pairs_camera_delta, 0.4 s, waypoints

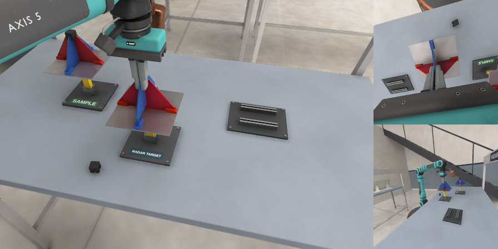R -101 -93 551, -2 70 71, -98 -15 12, 2. Base. Camera 557, 1 -69 -72

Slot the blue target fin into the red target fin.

position x=+0 y=+9 z=+9 grip=-2 | base forward=+0 left=+0 turn_left=+0.0
